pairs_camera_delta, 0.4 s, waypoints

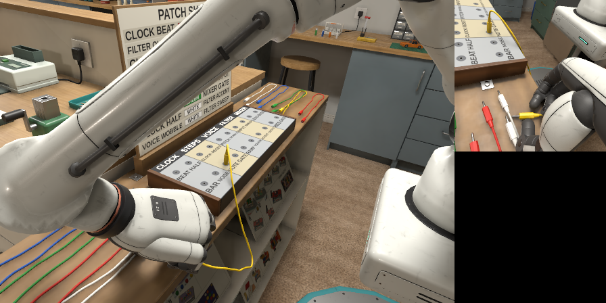R -100 164 539, -16 63 76, 95 -10 29, 10, tips 24 44 154, 25 89 156, 9 61 105, -14 57 94, -31 56 84. Base. Camera 421, 6 -86 -51

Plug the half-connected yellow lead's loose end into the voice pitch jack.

position x=+2 y=+0 z=+0 rotation rx=-0.1 ry=-0.2 rz=+0.0 grip=-7 thumb thumb_x=+0 thumb_y=+5 thumb_z=+1 index index_x=+1 index_y=-5 index_z=+0 middle middle_x=+0 middle_y=+0 middle_z=+0 ring ring_x=+0 ring_y=+0 ring_z=+0 little little_x=+0 little_y=+0 little_z=+0
